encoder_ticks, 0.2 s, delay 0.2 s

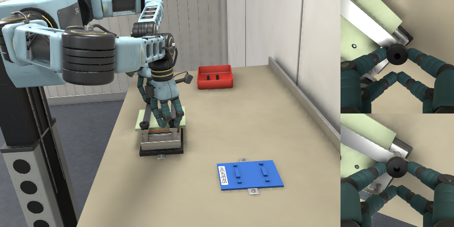R joints 90 48 -103 123 83 -79 135, 379 -138 99, 0 0 -100, 51 -86 0, 23, tips 19 -20 131, 19 19 131, -19 5 127, -19 -7 127. L joints 89 32 -103 126 -99 80 -133, 322 59 97, 0 0 -100, -67 75 0, 23, tips 19 19 131, 19 -20 131, -19 -6 127, -19 6 127. Torso joints 777. Base. Camera 459 -1001 530, -7 90 -42, 99 4 -9
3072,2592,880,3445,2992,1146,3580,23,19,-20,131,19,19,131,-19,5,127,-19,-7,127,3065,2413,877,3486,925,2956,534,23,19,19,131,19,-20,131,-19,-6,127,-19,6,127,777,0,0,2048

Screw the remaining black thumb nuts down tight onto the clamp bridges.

3062,2574,888,3445,2987,1141,3922,39,19,-29,131,19,28,131,-19,21,129,-19,-21,129,3074,2394,872,3465,936,2945,214,39,19,28,131,19,-28,131,-19,-21,130,-19,21,130,778,0,0,2048
